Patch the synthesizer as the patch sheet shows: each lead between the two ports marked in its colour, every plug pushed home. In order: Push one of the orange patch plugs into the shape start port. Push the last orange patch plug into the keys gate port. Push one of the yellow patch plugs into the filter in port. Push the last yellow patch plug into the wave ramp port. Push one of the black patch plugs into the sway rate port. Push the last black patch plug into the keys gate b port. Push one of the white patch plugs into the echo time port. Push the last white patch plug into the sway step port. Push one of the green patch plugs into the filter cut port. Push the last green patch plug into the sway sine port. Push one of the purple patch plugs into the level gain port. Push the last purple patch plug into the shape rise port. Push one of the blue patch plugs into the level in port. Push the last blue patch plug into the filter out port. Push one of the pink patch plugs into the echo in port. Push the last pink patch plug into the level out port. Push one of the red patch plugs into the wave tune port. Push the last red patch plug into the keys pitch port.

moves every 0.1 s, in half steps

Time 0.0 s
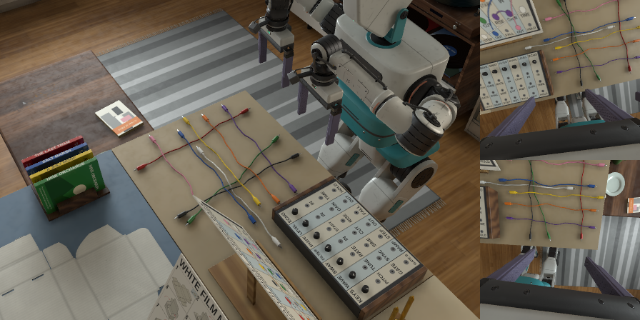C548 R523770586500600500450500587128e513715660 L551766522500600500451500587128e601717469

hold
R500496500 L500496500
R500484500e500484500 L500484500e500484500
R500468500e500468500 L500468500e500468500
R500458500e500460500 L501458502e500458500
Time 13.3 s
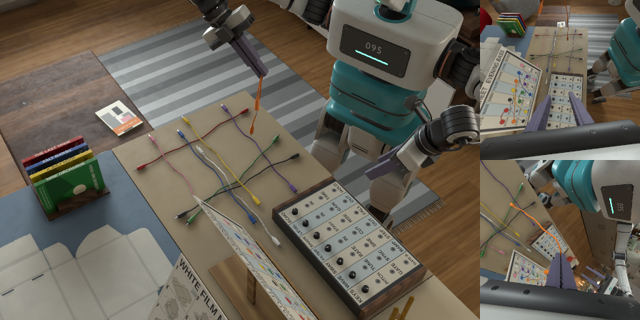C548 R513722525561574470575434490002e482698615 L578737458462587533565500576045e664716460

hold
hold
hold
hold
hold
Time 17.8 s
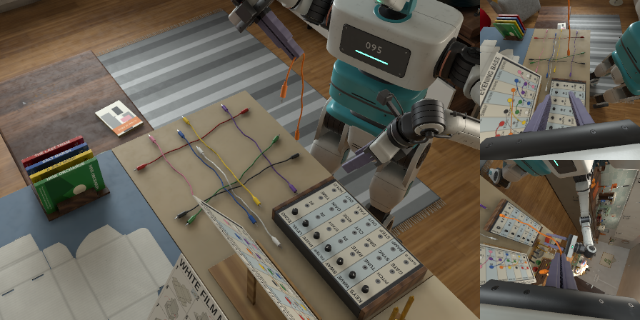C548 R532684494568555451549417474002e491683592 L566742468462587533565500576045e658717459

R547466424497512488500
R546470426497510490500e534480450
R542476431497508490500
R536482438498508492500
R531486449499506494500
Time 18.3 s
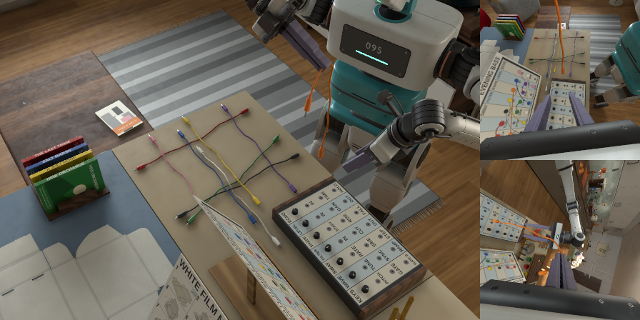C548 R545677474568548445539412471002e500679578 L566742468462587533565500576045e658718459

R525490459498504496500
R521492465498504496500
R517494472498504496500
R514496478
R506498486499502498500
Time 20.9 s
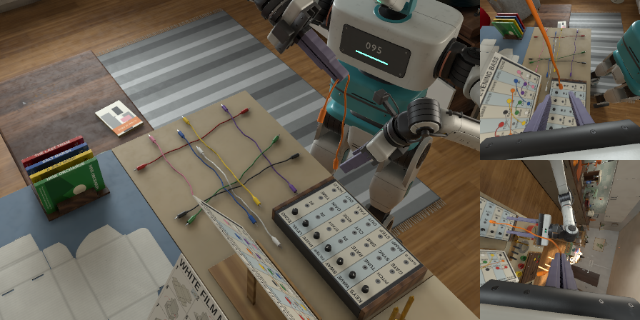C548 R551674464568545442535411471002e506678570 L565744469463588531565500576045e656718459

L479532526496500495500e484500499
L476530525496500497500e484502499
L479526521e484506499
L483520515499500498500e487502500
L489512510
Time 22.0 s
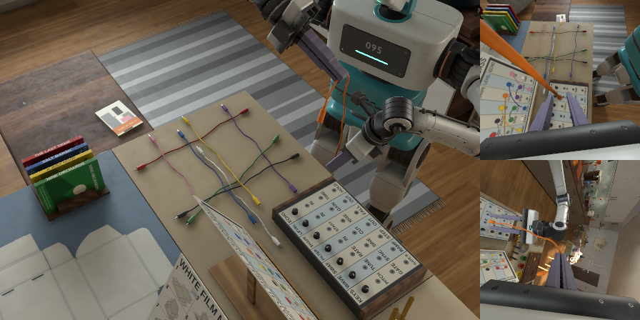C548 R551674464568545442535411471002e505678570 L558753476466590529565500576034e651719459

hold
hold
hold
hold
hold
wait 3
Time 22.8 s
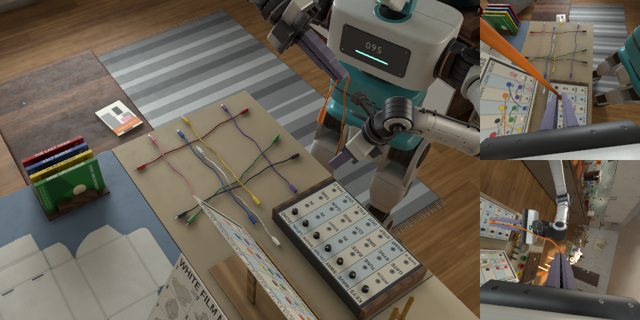C548 R551674464568545442535411471002e505678570 L558753476466590529565500576011e651719459

R500510500 L505506493501500502500
R500524500 L510514484504500503500
R500548500 L515532475507500505500
R499568498 L516552472507498505500
R499584498 L513574480
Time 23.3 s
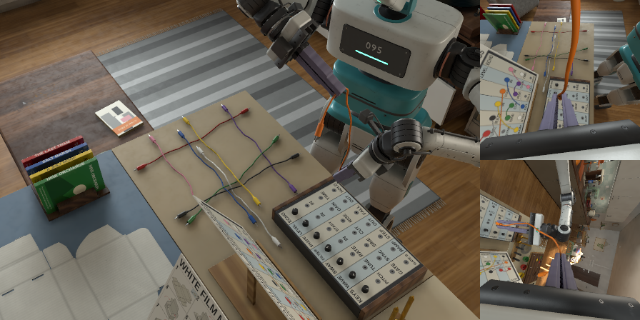C548 R551687464568545442534411471002e500682573 L561762471463587532564499577011e657724459

R500594500e468532516 L506588490501500502500
R498596501 L501594497
R499596503 L500594500
R501596502 L500594500e512532505
R500596500 L500594500e507528505
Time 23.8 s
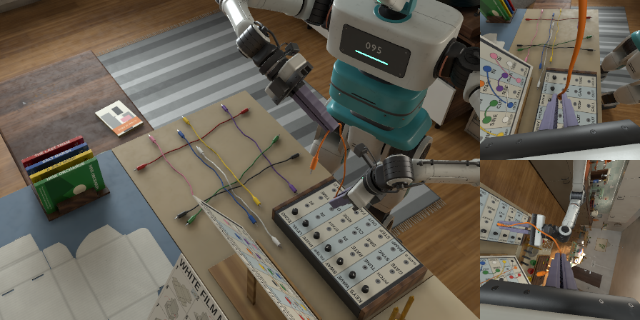C548 R551714464568545442534411471002e492693576 L562788471463587533565499576011e661735460

R500596500 L501588497
R500596500 L500580500
R500586500 L500560500
R500574500 L500540500
R501554502 L500524500
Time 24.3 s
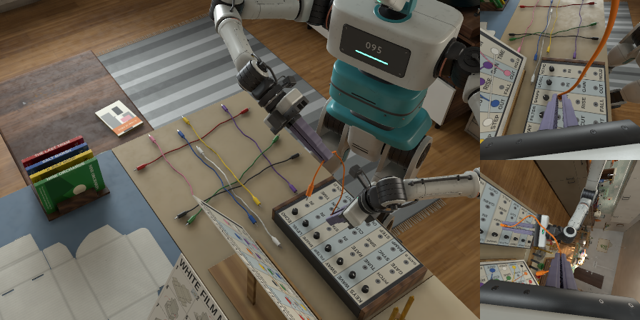C548 R551737464568545442534411471002e487704576 L562806470462587533564499576011e661743461

R498532501 L500514500
R498514501
hold
hold
L500502500
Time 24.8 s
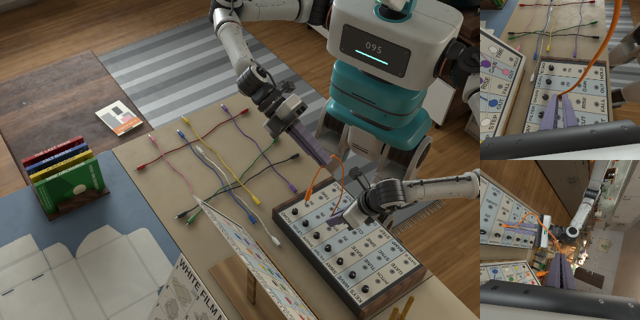C548 R551740464568545442534411471002e487707576 L562807470462587532564499576011e661744462

L500506500
L500510500
L499512498
L500512500
L500512500
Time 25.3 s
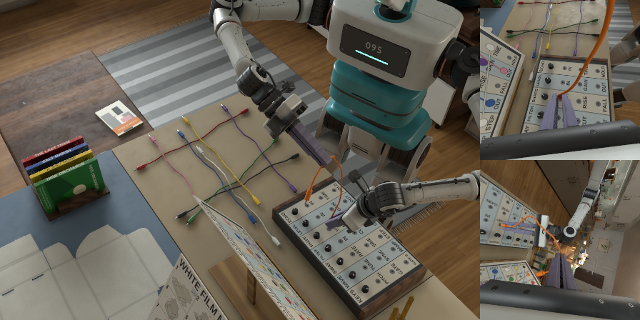C548 R551740464568545442535411471002e487707576 L562810470462587532565499576011e661745462

L500510500
L500506500
L500506500
hold
hold
L500508500
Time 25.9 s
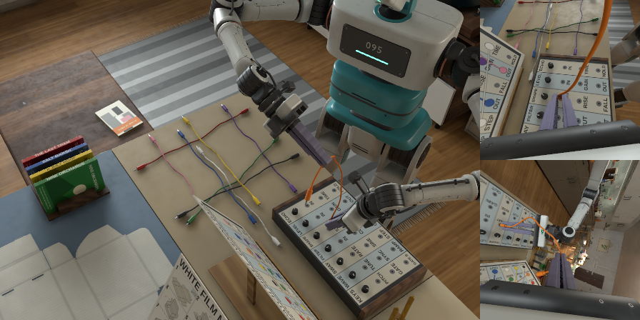C548 R551740464568545442535411471002e487707576 L562811470462587532565500576011e661745462

L500512500
L500518500
L500520500
L500524500
R499502498 L500524500
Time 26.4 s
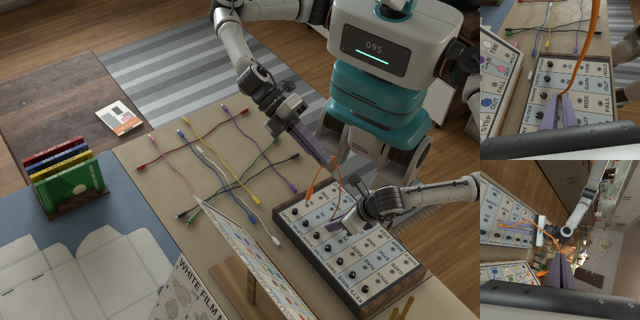C548 R551740464568545442535411471002e487707576 L562813470462586533565500576011e661746462

hold
hold
L502508499
L502502499
L502500499
hold
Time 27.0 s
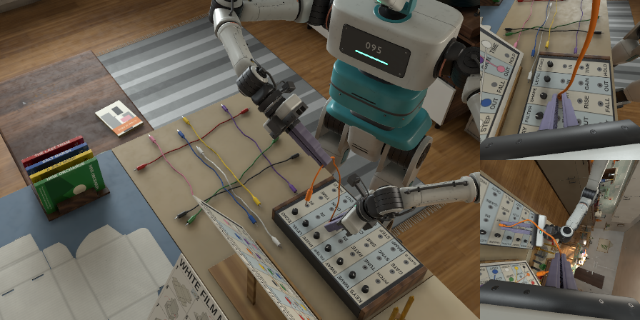C548 R551740464568545442534411471002e487707576 L562813470462587533564499576011e661746462

hold
L502500499499500498510
L502500499499500498508
hold
hold
hold
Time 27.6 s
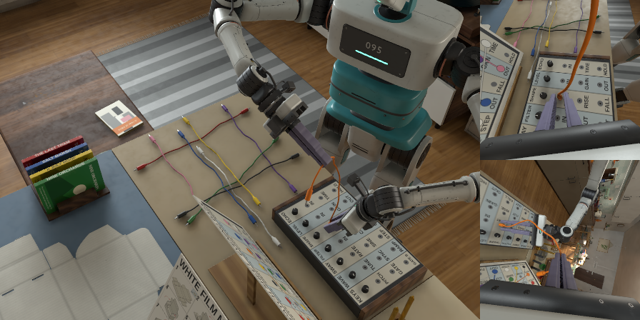C548 R551740464568545442535411471002e487707576 L562813470462587532564499576019e661746462

hold
L500492500
L503480496
L505458493
L510432493e514466493
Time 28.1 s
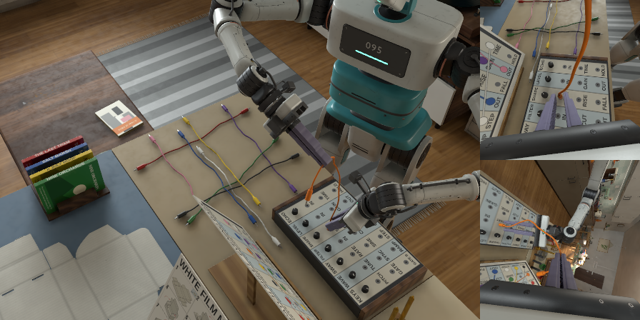C548 R551740464568545442535411471002e487707576 L563808469463587532564500577019e662744462

L509412496e512460492
L504400498e503458492
L501396497
L506396495
L513396489
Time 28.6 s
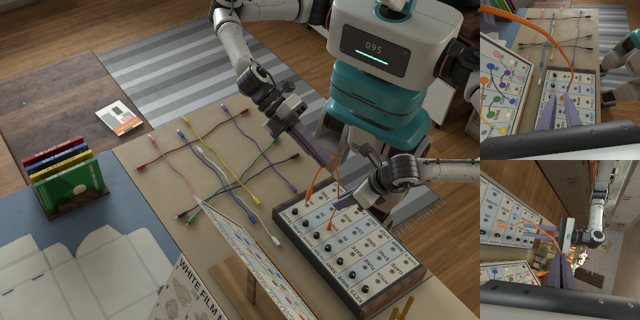C548 R551740464568545442534411471002e487707576 L565781468462587532564500577019e663733460

L518398482501500502500
L512404474495500507526
L496414469485500514500e506464499
L479432466477502520500e509472500
L468454467471502523500
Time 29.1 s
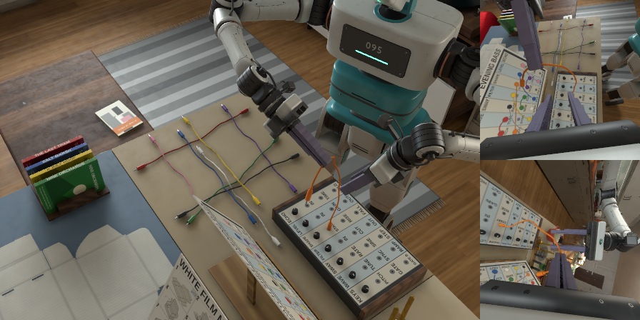C548 R551740464568545442534411471002e487707576 L565756461454586523564514576045e665724460

L463466469472500525500
L461468470472500525500
L462472472472500525500
L463474474476500523500
L472478478480500519500
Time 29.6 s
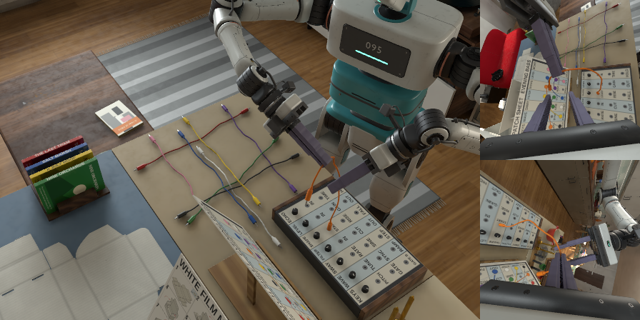C548 R551740464568545442535411471002e487707576 L554747452435576501557547567045e667724460

L480484487486500513500
L490492494492500506500
L496498497
hold
hold
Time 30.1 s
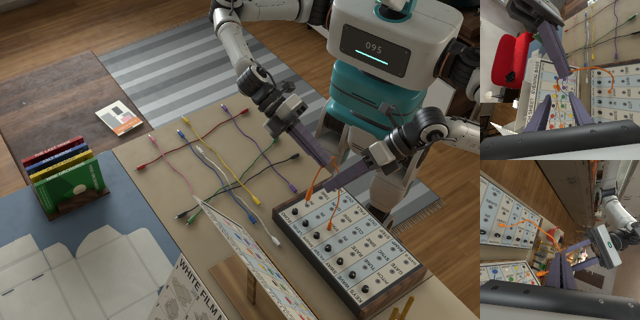C548 R551740464568545442535411471002e487707576 L552745451431572496554555563045e667724460

L496504500499498498500
L488508499496496497500
L476514501493494495500
L467520501492494493489
L463524502494494492500
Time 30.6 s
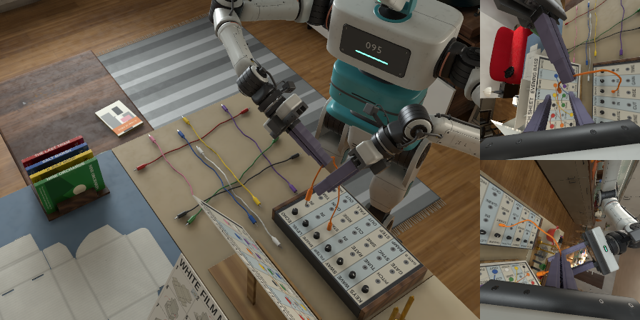C548 R551740464568545442535411471002e487707576 L546749451435575490554556563045e662724459

L464524504495494494500e458494496
L469522504496496495500e468494498
L475516503497498499500
L484510503
L492506502
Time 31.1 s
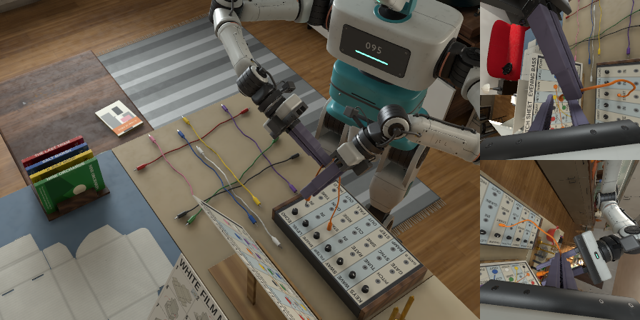C548 R551740464568545442534411471002e487707576 L539753452437577486554556563034e653723458

hold
hold
L501500502500500500466
hold
L500500500
hold
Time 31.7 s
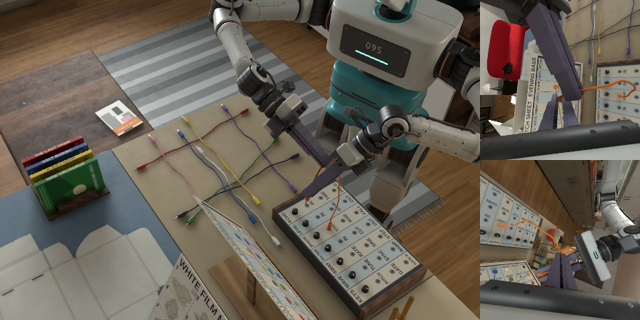C548 R551740464568545442535411471002e487707576 L539754452437576486554556563011e653723458

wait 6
R500500500500500500524
hold
hold
hold
hold
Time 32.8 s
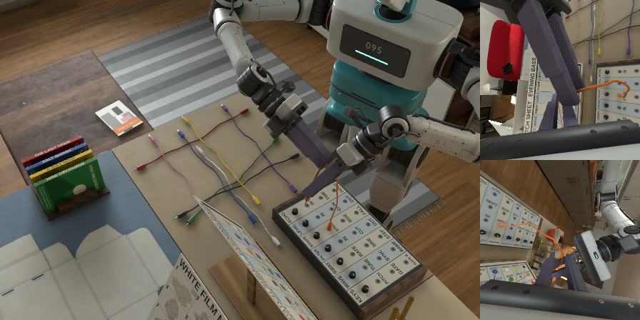C548 R551740464568545442534411471026e487707576 L539754452437576486554556563011e653723458

hold
R496496502
R489488510
R477476520 L506500499502498499500
R463462534501498502500 L518500496505498497500
R449468547502492508500 L538502491510496497500
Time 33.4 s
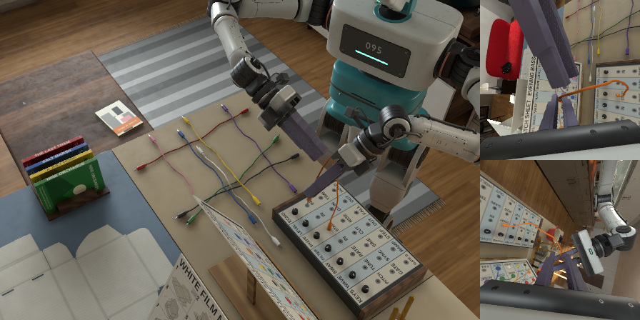C548 R546735469568546442535411471026e485705581 L540754451438577487554554564011e654723459

R444490558503484516500e492482537 L564506485517494494500
R448512558502478523500 L583508479522492491500
R457530554503476525500 L593506477526490490500
R464542549503474525500 L600508476528490489500
R465544546504474527500 L601508475528490489500
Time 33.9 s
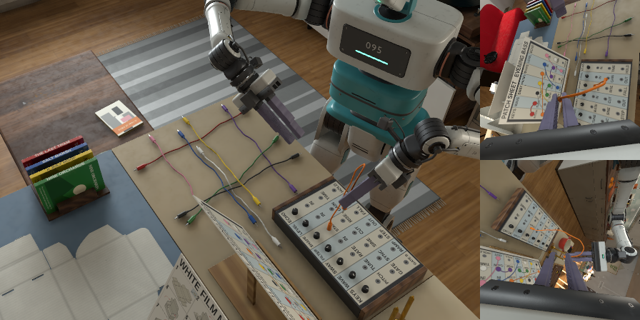C548 R533739484567560457557421478026e483703588 L563755446444583499551535578011e670725461

R462544545504476527500 L599506474528490489500
R463542547504476527500e500498500 L600506476528490489500e548494517
R463544547504474527500e501494506 L600508476528490489500e546492518
R462544545501476526500e500492504 L600510476526488490500
R462544545503476525500 L584530481522490490500
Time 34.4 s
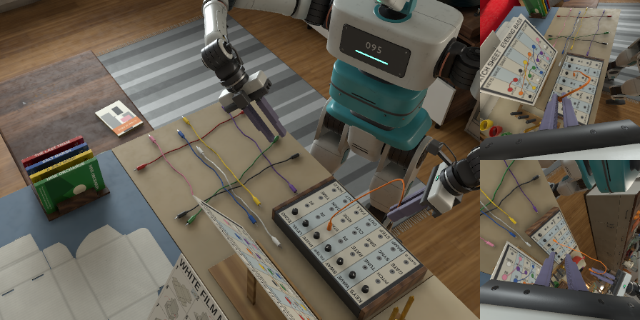C548 R522751497557577473579439493026e483702590 L591757439452586516544508589011e684724466

R462548545504476527500 L558562487516494492500
R459548544504476527491 L531586491509498496500
R459550544504474527500 L511598495
R460550546502474528500 L502602499
R460552546501476526500 L500600500
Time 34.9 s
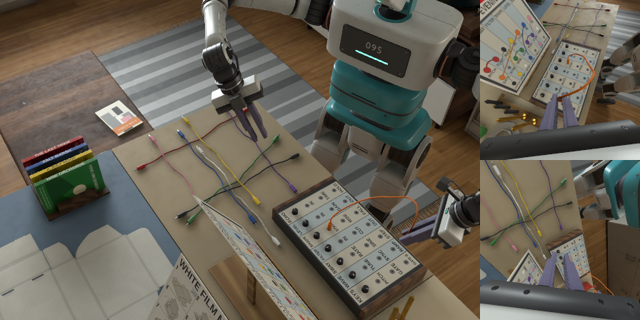C548 R511764509540591487591461512017e482702593 L600781437454586522542499591011e689730469

R459554544503476525500 L500598500
R459558544504476527500 L500598500
R459564544504476527500e496500515 L500584500e496516497
R458568542503476525500 L499558498
R459574540503478525500 L500534500
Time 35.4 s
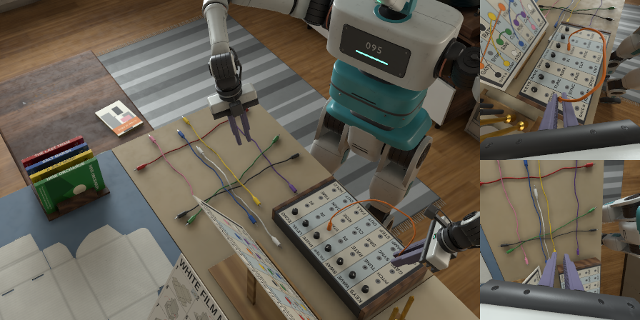C548 R500780520520598496593482531017e481704598 L600803437454586522542499591011e689736469

R463584538502478523500 L501522502
R469590533501482520500 L500510500
R476596525501486515500 L500504500
R484594517501490511500e497526488
R491586509501494506500
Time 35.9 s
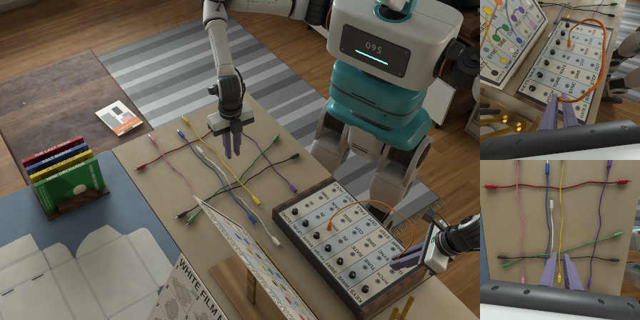C548 R492804529502600500588498547017e479711598 L600807437454586521542500591011e688737469

R495568504500498504500
R498546501
R500524500
R500508500
hold
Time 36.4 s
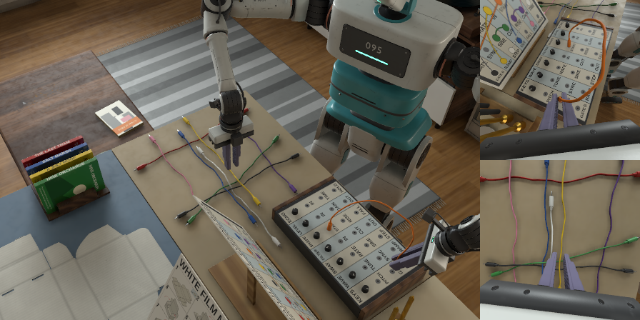C548 R491818530500600500587500549017e479716596 L600807437454586522542500591011e688737469

R500500500
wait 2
L500504500
L499508498
L499512498
L500512500
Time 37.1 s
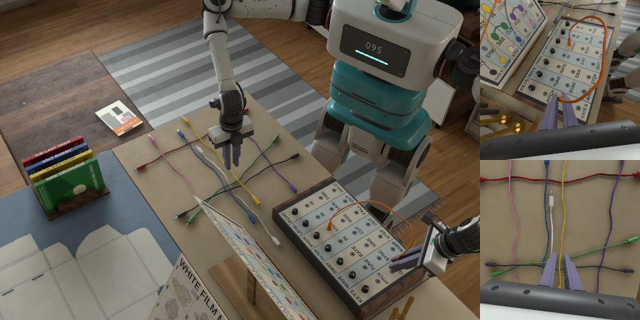C548 R491818530500600500587500549017e479716596 L600809437454586522542499591011e688737469

L500512500
L500512500
L500508500
L500506500
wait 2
L500508500
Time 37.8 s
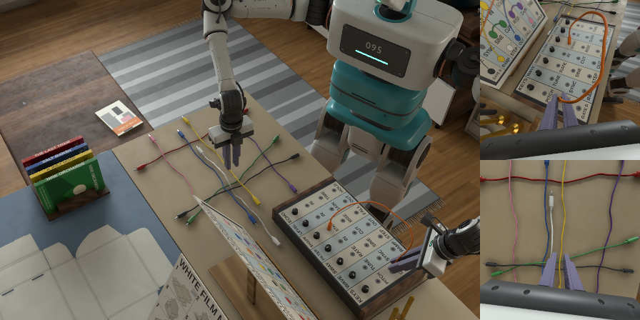C548 R491818530500600500587500549017e479716596 L600811437454586522542500591011e688738469

R500502500 L500512500
R500510500500498500500 L500518500
R500520500500496500500 L500522500
R503534501500494500500 L500524500
R503546501502492499500 L500524500
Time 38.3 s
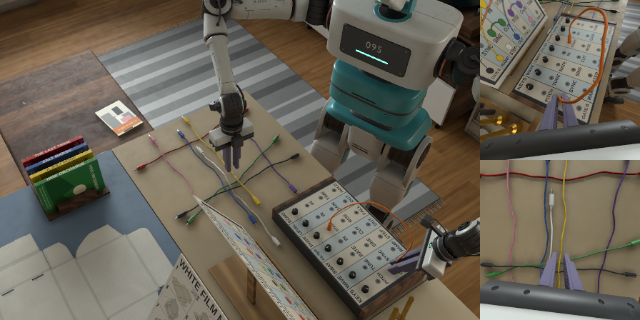C548 R491821531500600500586501551017e479718595 L600813437454586522542500591011e687739469

R502542499e499536494 L500518500
R501532497500498500500
R500522500 L502508499
R499512498 L502502499
R499504498
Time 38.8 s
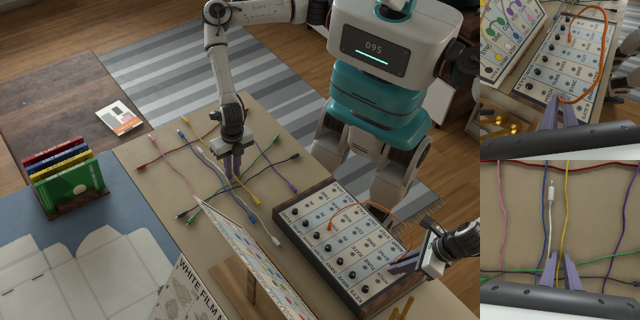C548 R491830531500600500585500553017e479724593 L600813437454586522542500591011e687739469

hold
R500504500500500500483
hold
hold
hold
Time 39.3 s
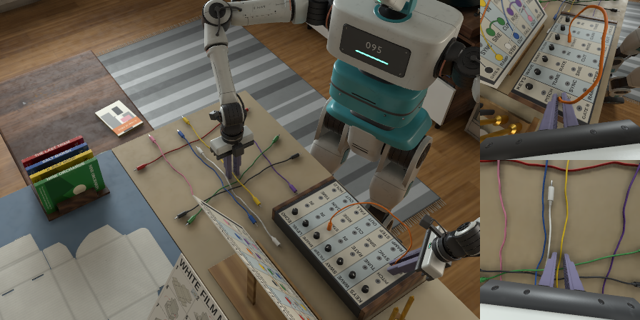C548 R491830531500600500584500553011e479724593 L600813437454586522542500591011e687739469

hold
hold
R500502500
R500492500
R500474500
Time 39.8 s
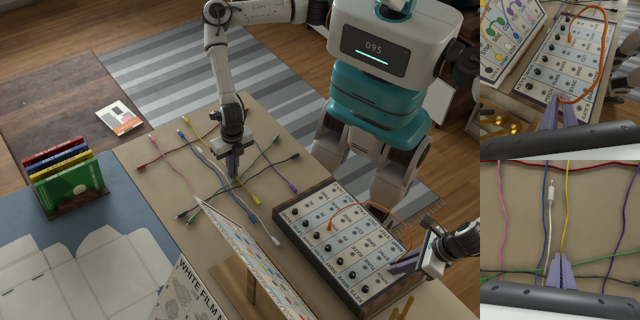C548 R491830531500600500584500554002e479723594 L600813437454586522542500591011e687739469

R500446500
R500422500500498500500
R500406500496494502500
R499400498494490501500
R499398498489484501500e502456546
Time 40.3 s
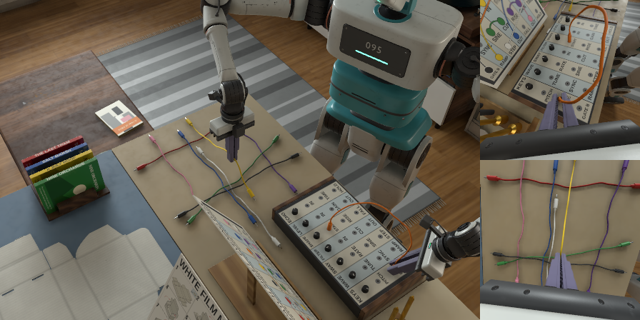C548 R491808531499600497582503557002e478715602 L600813437454586522542500591011e687739469

R499398498486478503500e503462556
R497406499484474503500
R497414499481472502500
R499420498479470503500
R499424498480470505500
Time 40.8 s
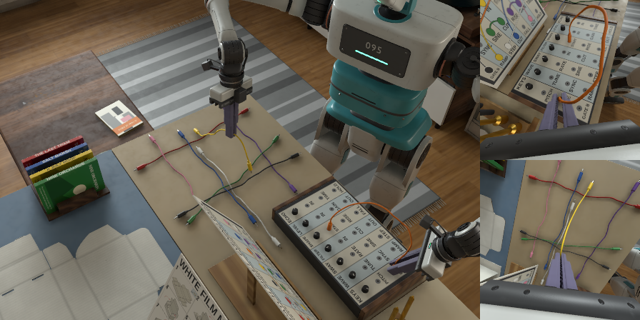C548 R491784530499598481567515572002e479709619 L600813437454586522542500591011e687739469

R498426496480472505500
R499428498481472502500
R499426498479470503500
R501424497479470503500e510500539
R501424497479470503500e510498531
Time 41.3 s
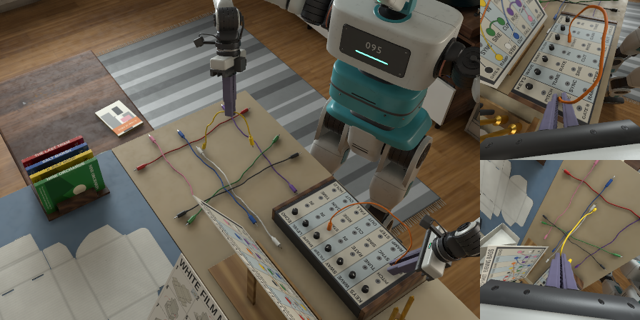C548 R490761530504591460541535584002e482710631 L600813437454586522542500591011e687739469

R501426497479470503500e510502529
R500426500480472505500
R500424500480472505500
R502430499481472502500
R502438499483476502500
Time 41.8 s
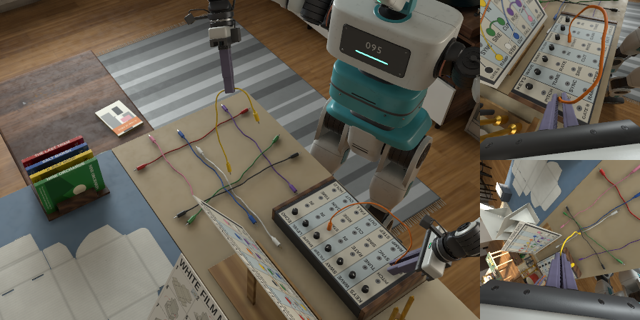C548 R491740530514582445515553583002e484711637 L600813437454586522542500591011e687739469

R502456499488484503500
R502474499492490502500
R502488499
hold
R499500498500500500500
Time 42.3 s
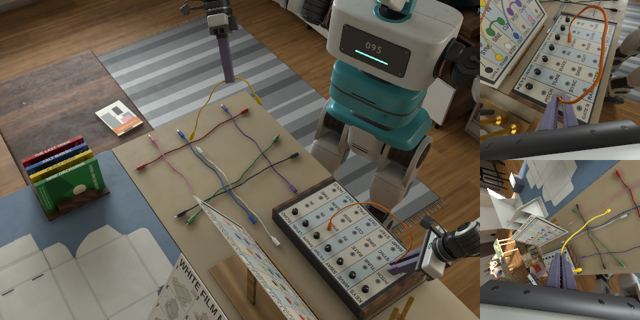C548 R491733530518579441507559581002e484711638 L600813437454586522542500591011e687739469

hold
hold
hold
hold
hold
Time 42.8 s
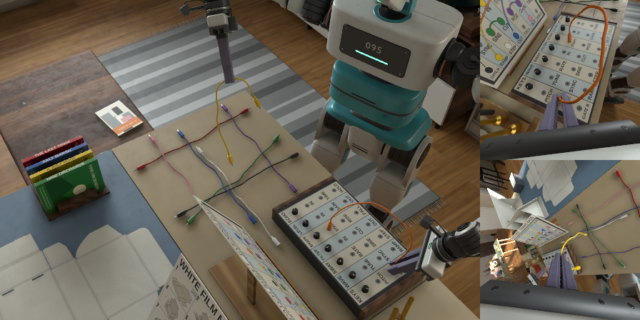C548 R491733530518579441507559581002e484711638 L600813437454586522542500591011e687739469

hold
hold
hold
hold
hold
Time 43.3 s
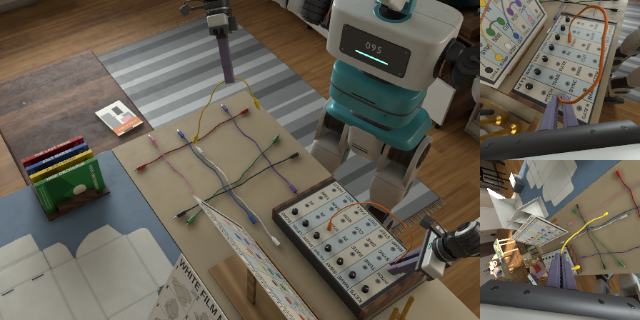C548 R491733530518579441507559581002e484711638 L600813437454586522542500591011e687739469

hold
hold
hold
hold
hold
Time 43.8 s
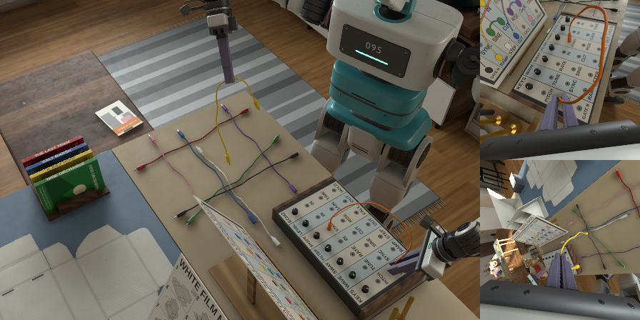C548 R491733530518579441507559581002e484711638 L600813437454586522542500591011e687739469

hold
hold
hold
hold
hold
